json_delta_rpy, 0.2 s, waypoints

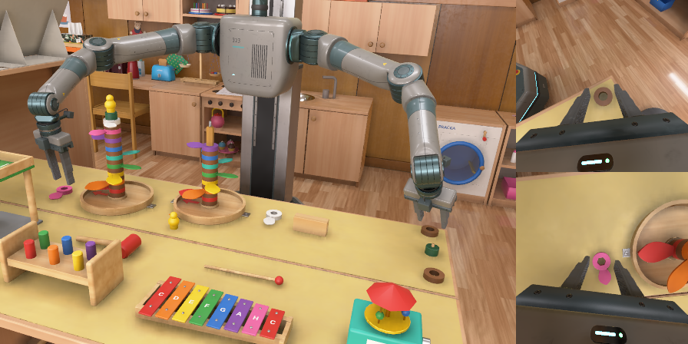R 719 -394 51, -14 2 -99, 14 99 0, 59. L 418 750 46, -60 15 -79, 25 97 0, 59. Base. Camera 1710 724 639, -86 -36 -37, -40 91 4

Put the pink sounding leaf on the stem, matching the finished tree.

{"right": {"position": {"x": 0.1, "y": -0.1, "z": -0.2}, "rotation": {"roll": 0.1, "pitch": 0.0, "yaw": 0.0}}, "left": {"position": {"x": 0.5, "y": -1.1, "z": -21.7}, "rotation": {"roll": 0.0, "pitch": 0.0, "yaw": -0.1}}}
